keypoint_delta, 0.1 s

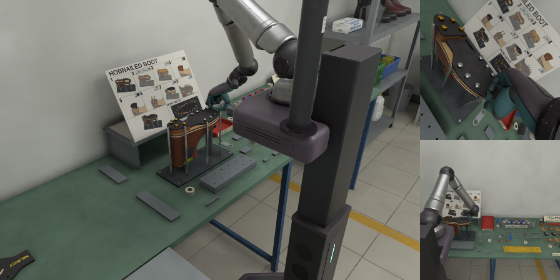R 27 627 1351, -4 100 2, -95 -5 30, 1, tips 18 35 106, 19 56 108, 6 45 63, -10 43 56, -22 42 51. Base. Camera 846, 0 49 87, 100 0 0

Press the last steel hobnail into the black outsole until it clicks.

R502513498496500501505501498t503525482i506474480m500500500r500500500l500500500
